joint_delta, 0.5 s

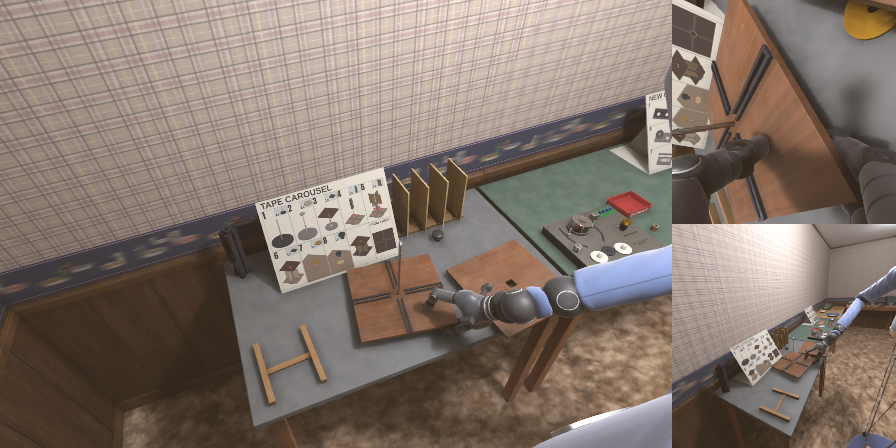R joints 36 68 -87 122 4 -34 -115, 612 -260 51, 64 33 -69, -61 -33 -72, 30, tips 0 -27 176, 15 25 178, -15 26 178. Torso joints 820. Base. Camera 110 193 1017, 68 -25 -68, -41 -91 -8

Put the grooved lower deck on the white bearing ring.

R504495501494480496512499t500500501i500500501m500500500 B500500500
